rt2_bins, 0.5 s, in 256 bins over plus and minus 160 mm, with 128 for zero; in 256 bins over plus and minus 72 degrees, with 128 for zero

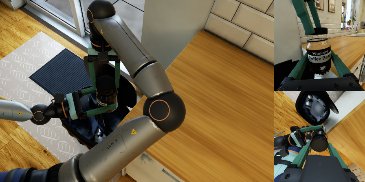R 349 -347 1074, -26 4 -96, -13 -99 0, 60. L 346 -354 993, 18 -98 0, -98 -18 1, 70. Camera -47 -358 1671, 51 -12 -85, -14 -99 5

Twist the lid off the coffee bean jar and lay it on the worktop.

0 129 95 148 128 128 123 94 129 128 127 128 128 128 62
